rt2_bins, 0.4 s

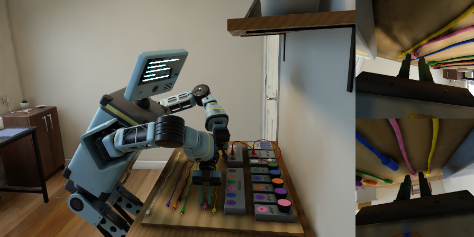R 468 -311 39, 0 -74 -67, 100 0 -1, 19. L 459 213 38, -25 69 -68, -94 -34 0, 19. Base. Camera 587 -1313 631, -20 95 -25, 98 19 -6

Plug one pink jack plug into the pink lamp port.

0 128 126 121 128 128 127 211 127 130 121 128 128 128 211 128 128 128
